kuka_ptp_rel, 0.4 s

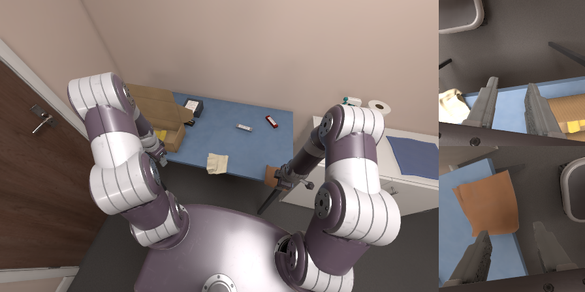R joints 0 29 35 114 -2 -11 -82, 386 -185 924, 21 1 -98, -97 10 -21, 56. L joints 36 11 40 106 0 22 -57, 316 376 1001, 1 0 -100, 34 94 0, 37. Torso joints 813. Base. Camera 12 18 1677, 55 14 -82, 24 -97 0

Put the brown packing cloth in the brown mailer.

R: PTP_REL {A1 1.96, A2 2.51, A3 9.84, A4 2.97, A5 -0.04, A6 -30.77, A7 -6.63}
R: GRIP(53.0)
L: PTP_REL {A1 0.00, A2 -0.01, A3 -0.09, A4 0.00, A5 0.00, A6 0.10, A7 0.01}
